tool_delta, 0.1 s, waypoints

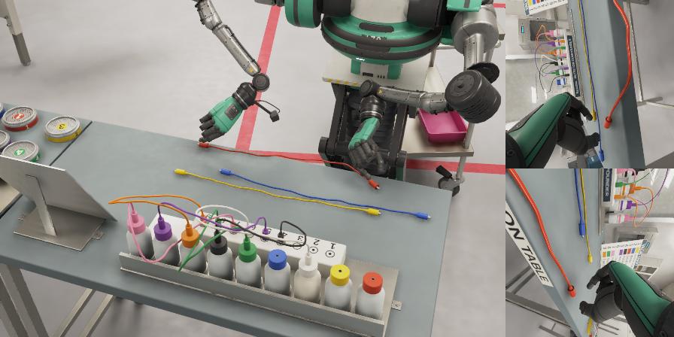R -171 1025 1388, -73 64 24, -31 0 -95, 14, tips 15 26 124, 15 68 125, 6 43 74, -10 40 66, -22 39 60. L 287 1025 1203, 40 64 -66, 85 0 52, 14, tips 15 -26 124, 15 -68 126, 6 -43 74, -10 -40 66, -21 -39 60. Base. Camera 1072, -2 64 77, 100 3 0

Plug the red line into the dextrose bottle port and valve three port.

R525501521500501500500t500500500i499500500m500500499l500500500 L526500522500500500501t500500500i500500500m500500500r500499499l500500500 B500500500
